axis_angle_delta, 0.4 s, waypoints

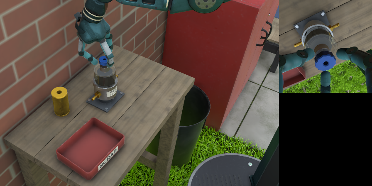R 633 -81 997, -25 -2 -97, -96 -6 26, 44, tips 0 -30 152, 26 15 152, -26 15 152. Camera 578 771 1676, -6 -72 -70, -100 3 5

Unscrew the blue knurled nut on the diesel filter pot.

position: -0.1 0.1 -0.1; rotation: -0.20 0.23 0.95 0.4; gripper: 3.5; thumb: 0.0 0.5 0.0; index: -0.4 -0.2 0.0; middle: 0.4 -0.2 0.0
